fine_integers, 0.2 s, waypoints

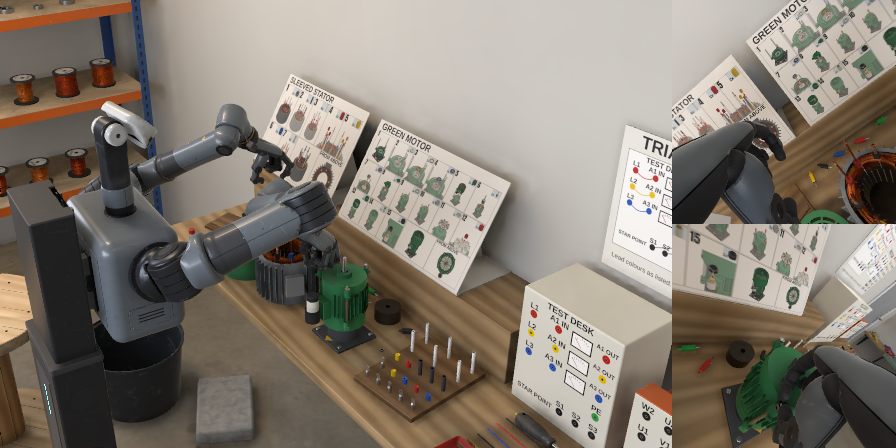R 514 -57 185, -1 0 -100, 66 -75 -1, 0, tips 17 35 108, 25 54 110, 6 45 63, -13 42 57. L 546 260 290, 0 0 -100, -99 -11 0, 28, tips 17 -16 108, 27 -78 109, 6 -44 75, -13 -40 66. Base. Camera -402 -1595 1292, 46 74 -48, 85 -53 0
51372,-5669,18518,-29323,-11143,164,0,1651,3456,10785,2458,5440,10965,560,4524,6341,-1349,4211,5664,54554,25979,28984,23354,-20983,-55,2838,1693,-1573,10768,2678,-7753,10939,560,-4370,7462,-1313,-4049,6633,0,0,0

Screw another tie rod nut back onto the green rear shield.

51173,-5668,18305,-31146,-4318,225,0,1814,4383,10359,2359,4494,10386,560,4475,6373,-1338,4215,5655,54617,25970,28923,23340,-20977,-57,2856,1701,-1566,10768,2686,-7787,10932,560,-4392,7437,-1335,-4059,6596,5,1,-2
